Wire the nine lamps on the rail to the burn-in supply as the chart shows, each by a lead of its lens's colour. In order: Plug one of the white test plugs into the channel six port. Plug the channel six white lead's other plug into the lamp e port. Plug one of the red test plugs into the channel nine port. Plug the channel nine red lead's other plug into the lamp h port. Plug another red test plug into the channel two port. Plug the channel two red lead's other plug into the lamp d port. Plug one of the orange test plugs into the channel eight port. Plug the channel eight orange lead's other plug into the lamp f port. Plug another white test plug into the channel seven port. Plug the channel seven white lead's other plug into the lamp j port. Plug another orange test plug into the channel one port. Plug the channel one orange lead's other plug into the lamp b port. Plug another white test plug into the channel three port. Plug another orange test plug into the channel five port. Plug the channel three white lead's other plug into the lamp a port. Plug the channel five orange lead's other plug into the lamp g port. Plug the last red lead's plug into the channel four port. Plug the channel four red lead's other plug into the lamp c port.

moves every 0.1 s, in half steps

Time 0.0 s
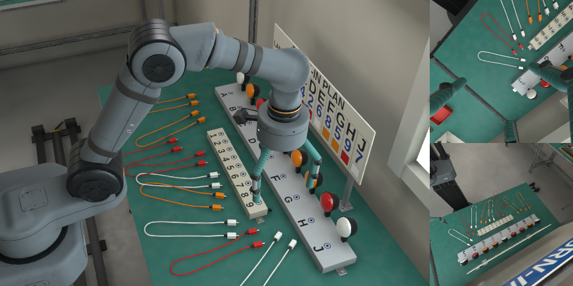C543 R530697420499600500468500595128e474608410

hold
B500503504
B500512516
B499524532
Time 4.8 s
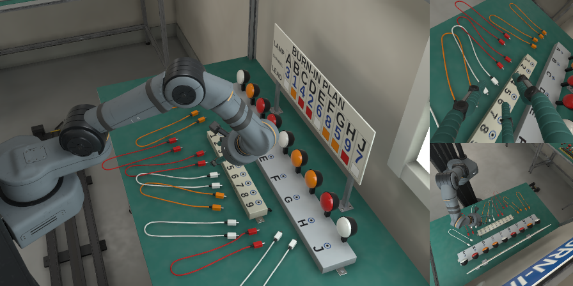C543 R502753496471573561491434575056e481655456

R578536425543556497500
R581528419538556493500
R581526410530556488500
R575530401525556487500
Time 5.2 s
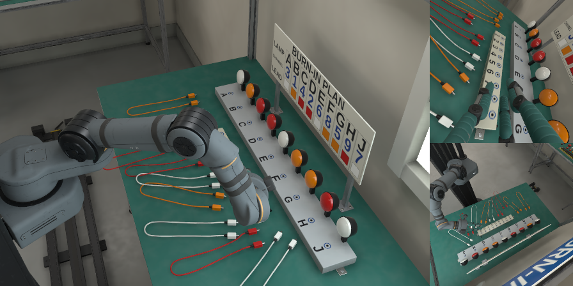C543 R519760478505554584513416553029e485669430

R566538398518552487500
R559548398512550485500
R549560397509548488500
R539568400505544490500
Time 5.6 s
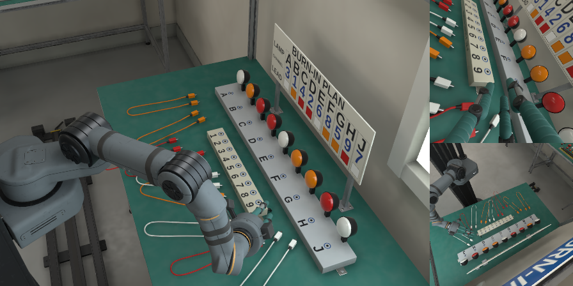C543 R531771456539544581522410538029e481683411

R526564418502534492500
R517552440499526494500
R509528469
hold
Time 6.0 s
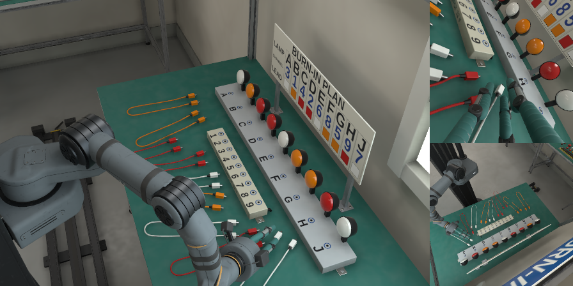C543 R534780445552542574524409535029e478694403

hold
hold
R514506500
R527514502
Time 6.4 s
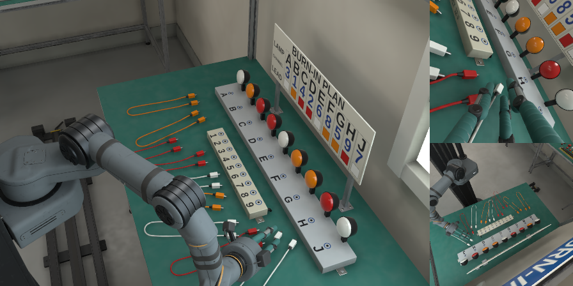C543 R536780445552542574524409535029e478694404

R526518507
R516516511
R507512512
R505508508
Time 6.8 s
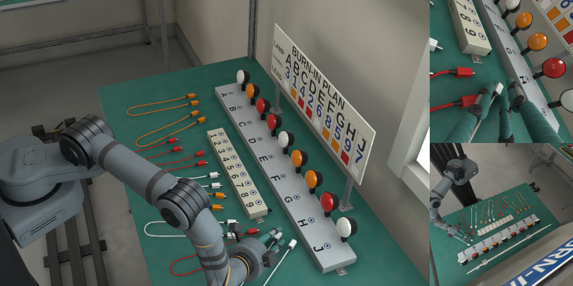C543 R539784447552542574524409535029e480699406

R506508506
R506508506500500500478
R507510507
hold
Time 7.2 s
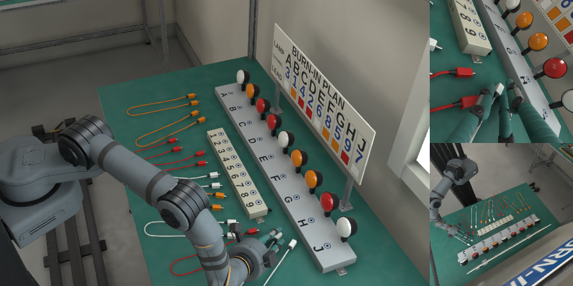C543 R539784448552542574524409535022e480700406

hold
R505506504
hold
hold
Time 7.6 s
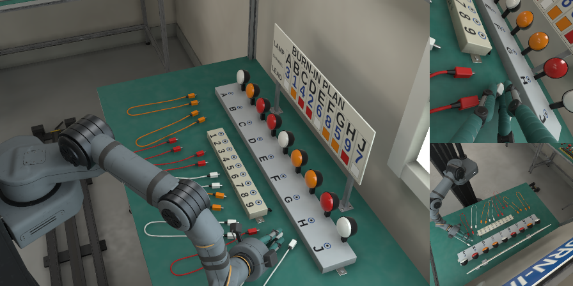C543 R540785448552542574524409535016e480700407

hold
hold
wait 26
R497478514493496497500
R491450527485488495500
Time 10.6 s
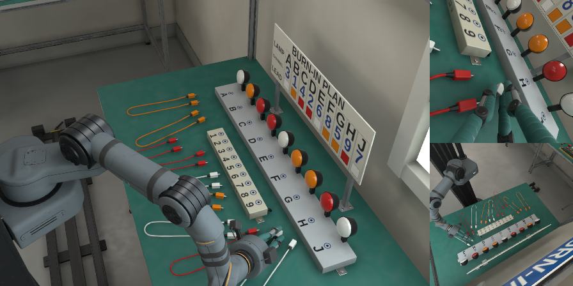C543 R539782450552544574522410538016e480698408

R484434536466472491500
R481434538451456486500
R481442538444448483500
R479448539442446482500
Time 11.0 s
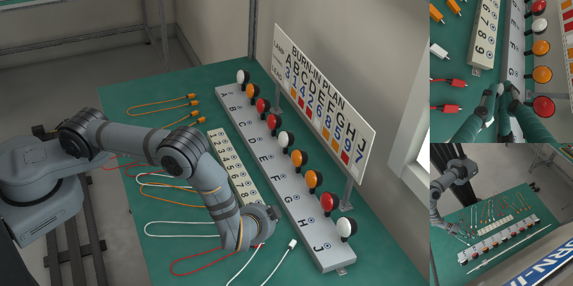C543 R535768458535565567495430571016e481674420

R476454541440450483500
R473456543439452481500
R470460547436452481500
R469464545436452481500
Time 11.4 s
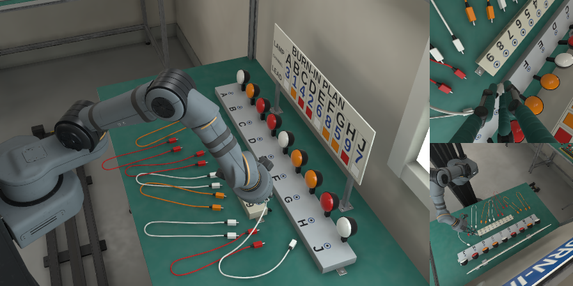C543 R529760467526586543459470586016e474653443

R467468546436452481500
R467472549437452482500
R467476549441456485500
R470480547449458487500
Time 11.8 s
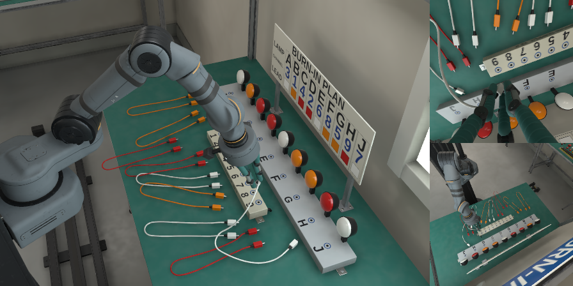C543 R522754477528595512431512571016e463641465

R472486546456454490500
R470490547460448492500
R470496550462438493500
R468502551468430494500
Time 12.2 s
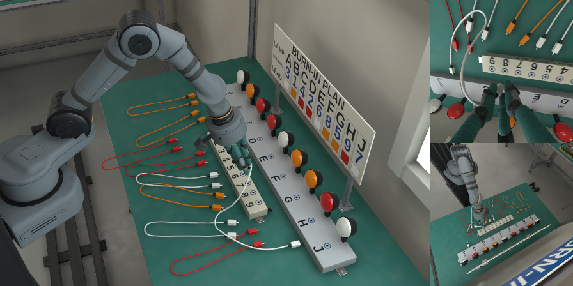C543 R516753488533595498410532530016e454639480

R473510547476426496500
R480518543486424497500
R487524536495426496500
R495530529499432494500
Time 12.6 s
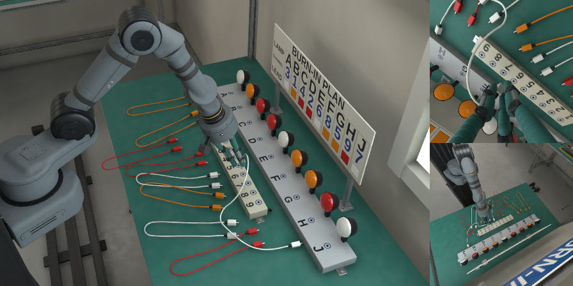C543 R512756496535593507410536475016e455638483

R500542531502436492500
R503556538506438491500
R504564540507458493500
R505562535505482497500
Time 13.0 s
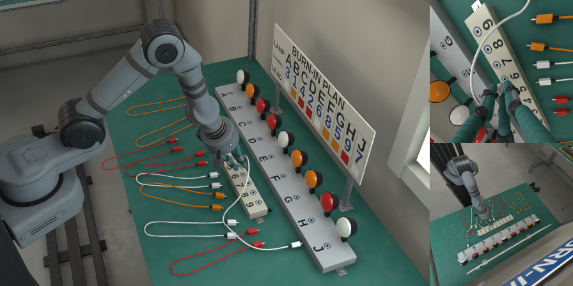C543 R513768504535591523427541446016e466645480

R505540523
hold
hold
hold
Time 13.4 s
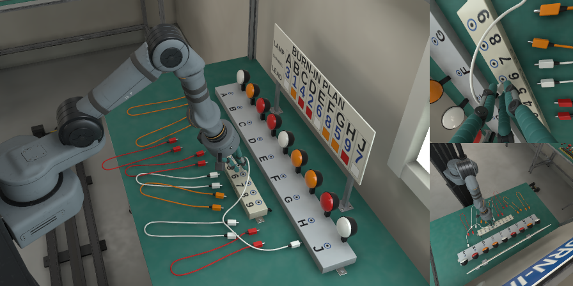C543 R514772506535591523427542446016e469649483

hold
hold
hold
hold
R502504496
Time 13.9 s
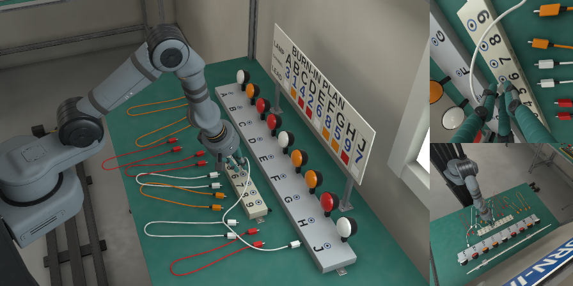C543 R514772506535591523427542446016e469649482

R503508493
R501508494
R501506497
R500508500
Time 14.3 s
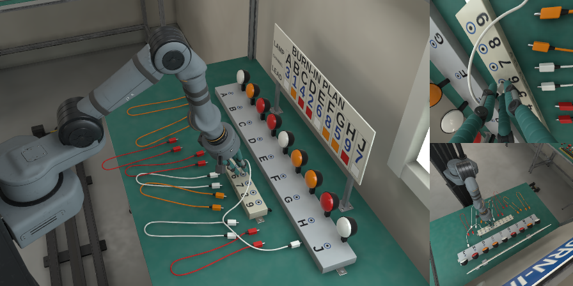C543 R514773505535591523427542446016e470651482

R501508502
R500510500
R500514500
R500516500
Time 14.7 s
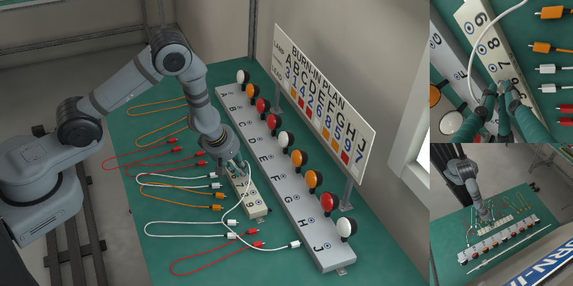C543 R514775505536590523427543446016e471652482

R500518500
R500520500
R500524500
hold
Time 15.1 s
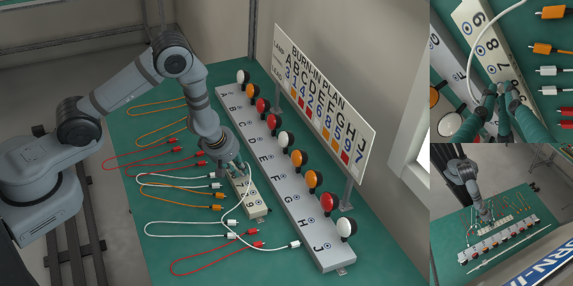C543 R514776505536590524428543446016e472654482

hold
hold
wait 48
R498508501
R498502501498500504513
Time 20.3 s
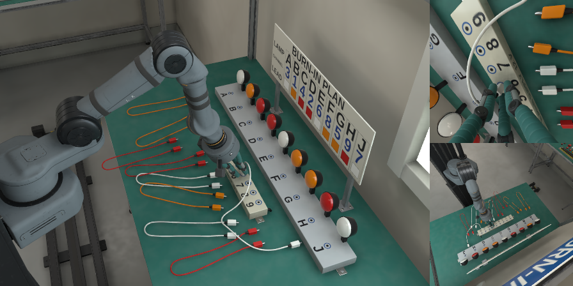C543 R514776505536590524427543446016e471654482

hold
hold
hold
hold
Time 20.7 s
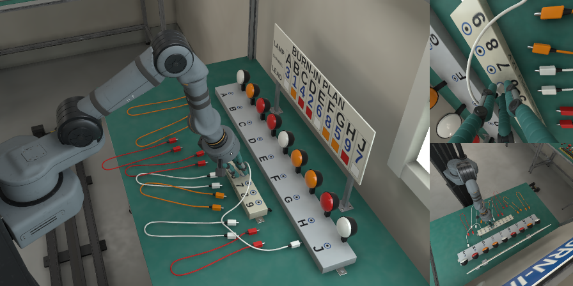C543 R514776505535591523427542446020e471653483

R500500500500500500500
hold
hold
R500496500
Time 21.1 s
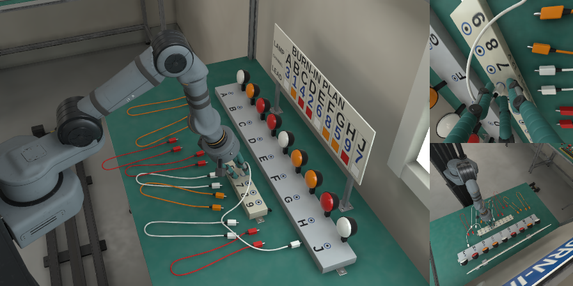C543 R514776505535591523427542446030e471653483

R492472495
R482442486
R471410476
R467394466504502502500
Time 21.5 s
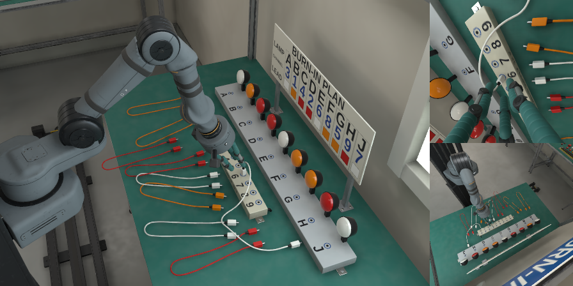C543 R509761501536591523427542446030e464642479

R474410466513508506500
R486434466520512509500
R492452465527516514500
R494460464535520518500
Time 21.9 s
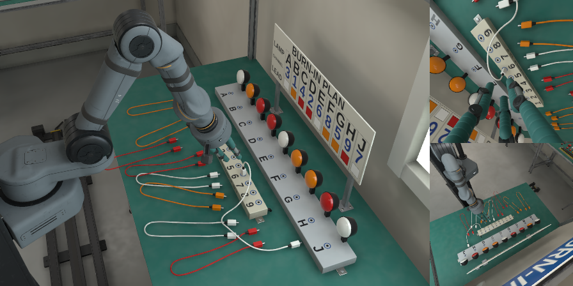C543 R507747494533588533419545461030e457630463

R496462455545526524500
R501460445554532530500
R508464434559534534500
R516472427560536536500
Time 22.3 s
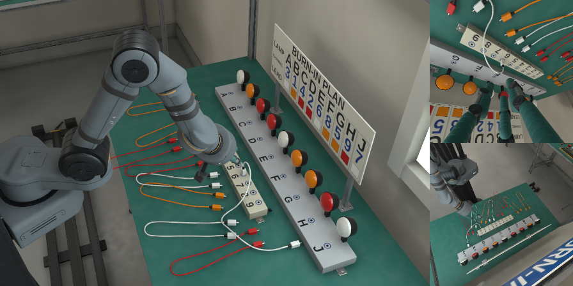C543 R507739484528579555407537494030e459629440

R525480423559538539500
R530488423559540541500
R531496422555540543500
R536502421552542543500
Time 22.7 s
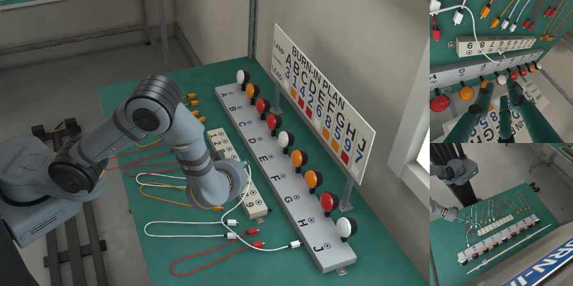C543 R514736466528556578407498536030e469639417

R538510425549544545500
R539514426547546546500
R540520428546546547500
R540526432541548547500
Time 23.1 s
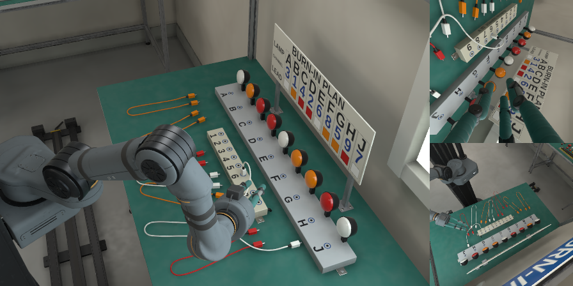C543 R522740450539539583431452555030e475654398

R540532435538550547500
R540536440538550547500
R541542444537550548500
R539550450535552549500
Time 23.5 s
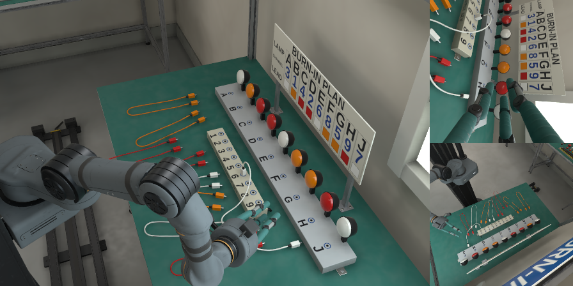C543 R531748437557533575477419554030e477666389

R535560457532554548500
R530570469531554546500
R523586488529552543500
R517598504523548537500
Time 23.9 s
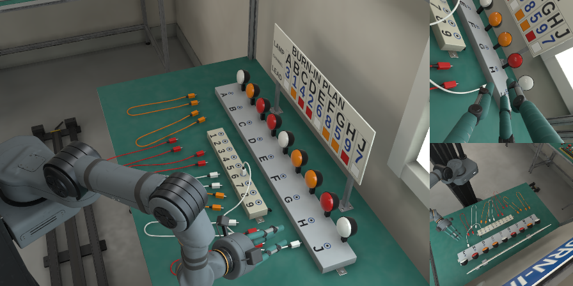C543 R537765431571539559523408532030e480676389

R507592519513530525500
R500572526505514511500
R498538515
R497514507498502501500
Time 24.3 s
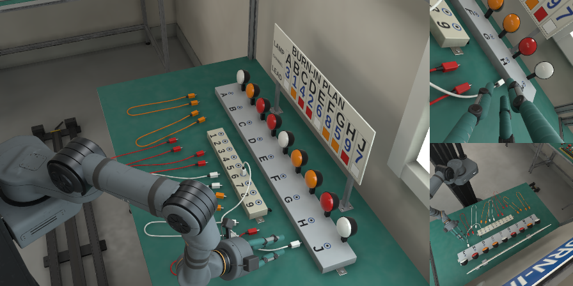C543 R537777435574542553533409525030e484688394

R498502501
hold
R502500503
R510504508500508500500
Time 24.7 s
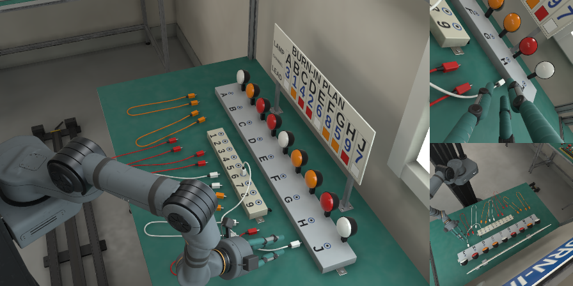C543 R538777435574542552534409525030e485688395

R517508513500518500500
R524514520500532500500
R529516524500540500500
R526516524500536500500
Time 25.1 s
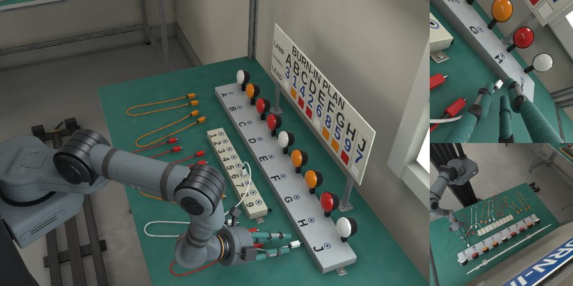C543 R543780440584542534539409516030e489691408

R521514515500526500500
R518514510500514500500
R519514507
R515512505
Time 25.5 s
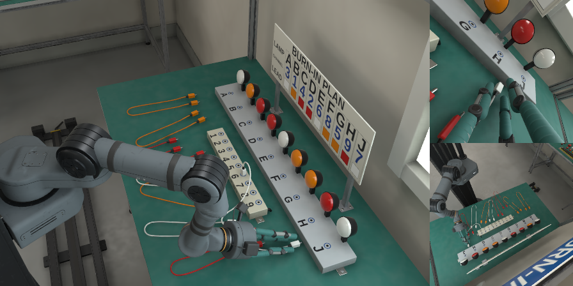C543 R547783442587542527540409513030e491694419

R509510504
R507508503
R508506502500502500478
R507506500
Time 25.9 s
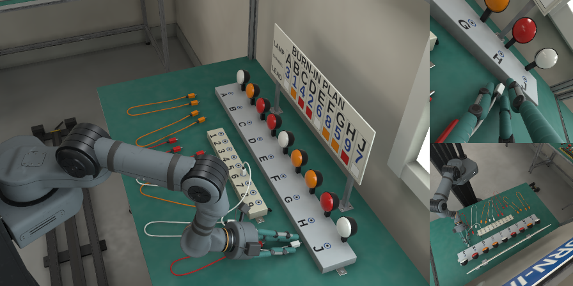C543 R548784442587542526540409512028e492695420

R507508500500500500500
hold
R502502499
hold
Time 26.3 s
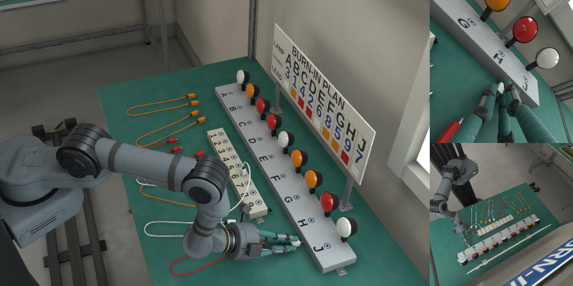C543 R549785443587542527540409512017e492696421

hold
hold
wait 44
R498498501
R484476505494496499500
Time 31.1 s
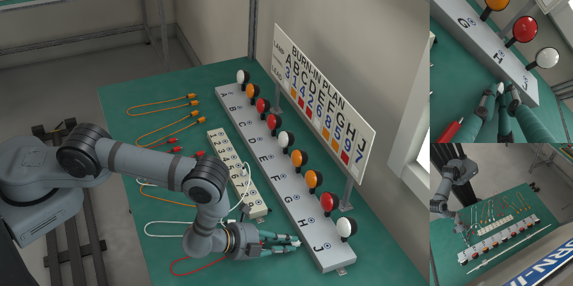C543 R549785442587542526540409512016e492696421

R471452514486490497500
R466442533471474495500
R467444553454458491500
R472454565444448490500
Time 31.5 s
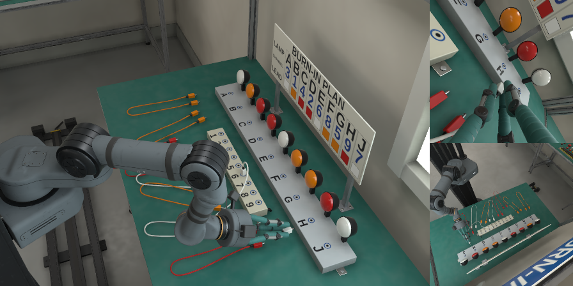C543 R542774449583546532533414538016e492683422

R478464568443446491500
R482472570443446491500
R485476571443446491500
R486478572442446494500
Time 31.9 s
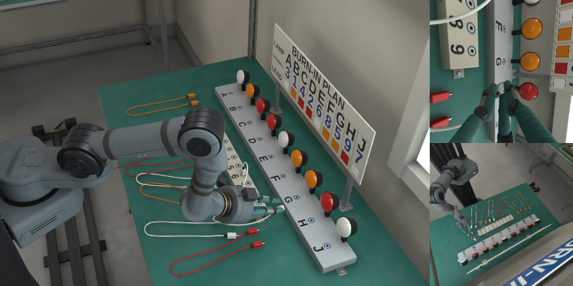C543 R538768463572556541504438579016e490667432

R487482574442446494500
R487484574442446494500
R491488572445446494500
R492490571445446494500
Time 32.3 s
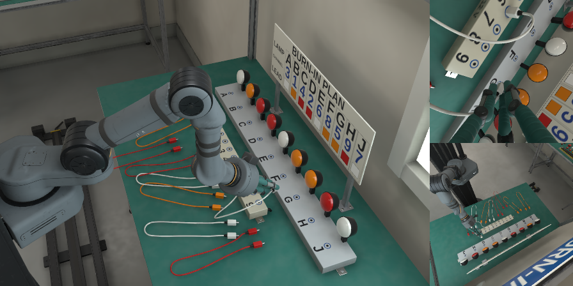C543 R535764479557571540465476591016e483654448

R494492570445446494500
R493494572445444494500
R495494571445444494500
R497498570446444493500
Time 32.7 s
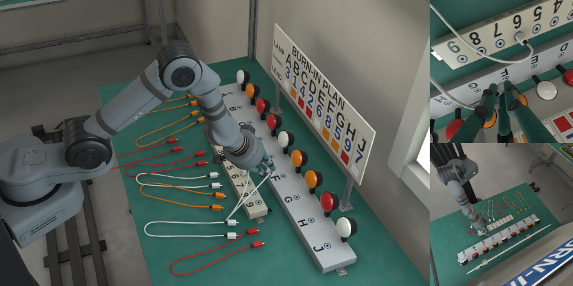C543 R534763494545584530430513570016e476648464

R498500569446444493500
R501504570448444492500
R504506571448444492500
R510514576450444491500
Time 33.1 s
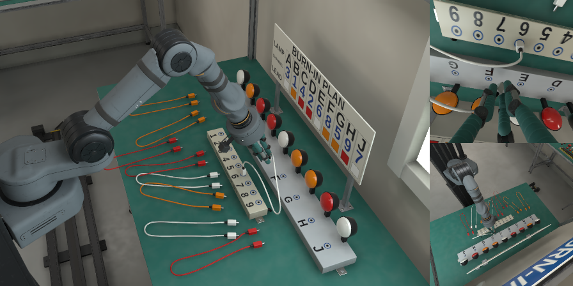C543 R534764509540591514410536524016e473651481

R514522583454448491500
R518532574470466493500
R517536558485484495500
R512526530
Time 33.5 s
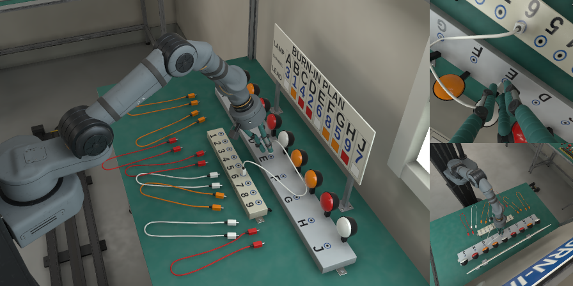C543 R537770525541591502409541490016e472664496

hold
hold
hold
hold
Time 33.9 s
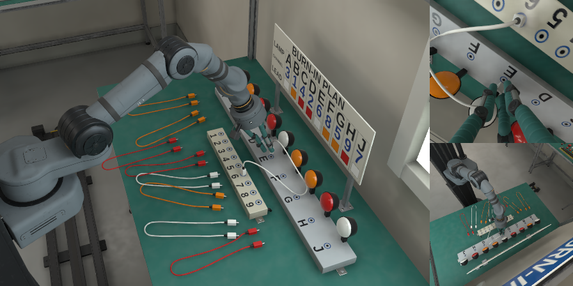C543 R538771526541591503410541490016e472665497

hold
R501502497
hold
hold
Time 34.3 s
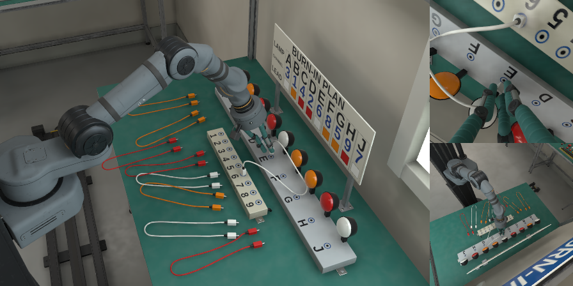C543 R538771526541591503409541490016e472665497

hold
hold
R500506500
R500512500
R500514500
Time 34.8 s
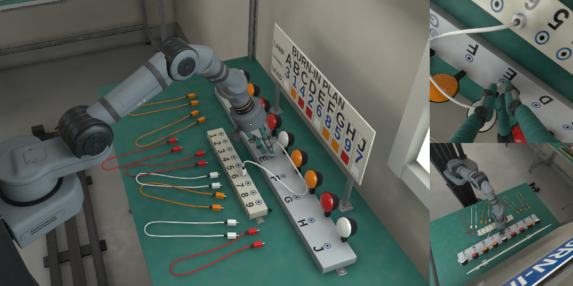C543 R538773526541591503409541490016e472666497

R501510502
R500510500
R500512500
R500516500
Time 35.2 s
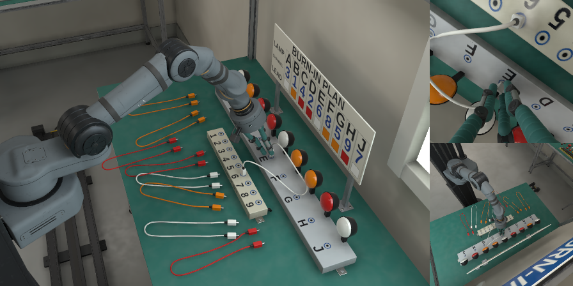C543 R538774526542591503410542490016e473667497

R500520500
R500522500
R500524500
R500524500
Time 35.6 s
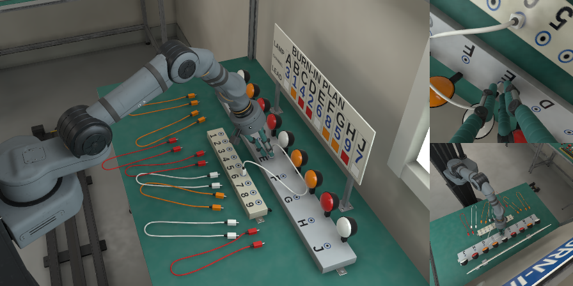C543 R538775526542591503410543490016e473669498

hold
hold
hold
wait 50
R499510498
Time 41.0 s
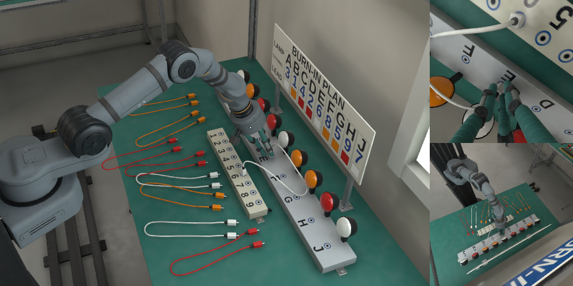C543 R538775526542591503410543490016e473669498

R499504498499500503513
R499502498
hold
hold
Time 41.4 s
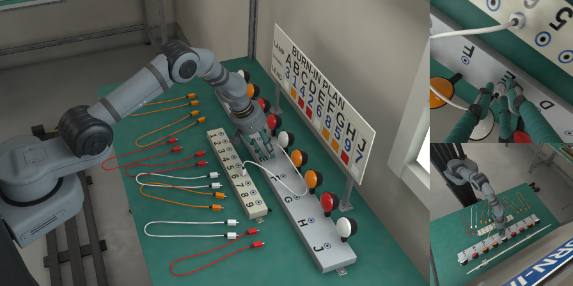C543 R538776526541591503410541490030e473669498

R497494499
R488470500
R477442498
R460412489507504503500
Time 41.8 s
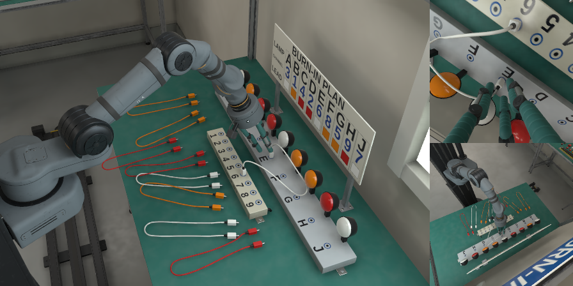C543 R534767526541591503410542491030e471662497

R452396480515510509500
R456412471525520517500
R464438466535526523500
R473460465540530527500
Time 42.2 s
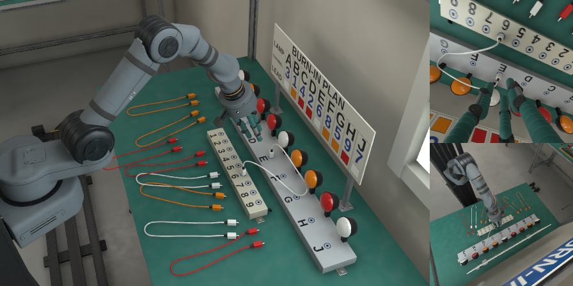C543 R525750520533593517406531513030e465644484

R477472463541532528500
R475480456543534532500
R476484449546534533500
R476490442548538536500
